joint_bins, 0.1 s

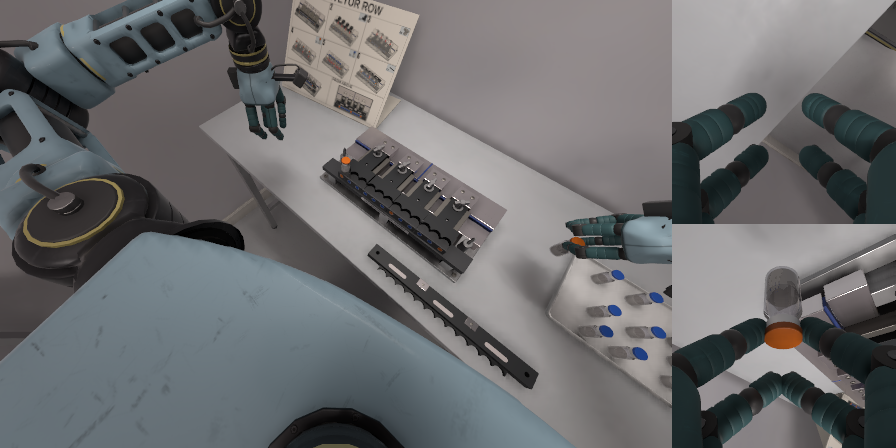R joints 112 79 -112 118 -83 60 81, 477 -262 171, 33 33 -89, -72 70 -1, 15, tips 18 -16 130, 19 15 131, -19 4 127, -19 -7 127. L joints 85 86 -74 119 -85 99 -120, 387 368 195, 0 0 -100, -89 -46 0, 20, tips 19 18 131, 19 -18 131, -19 -18 131, -19 18 131. Torso joints 692. Base. Camera 106 32 551, 38 23 -90, 52 -86 0

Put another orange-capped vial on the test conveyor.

133 114 126 131 130 125 135 0 128 128 128 128 128 128 128 128 128 128 128 128 128 128 128 128 128 129 128 45 128 128 128 128 128 128 128 128 128 128 128 128 127 128 128 128
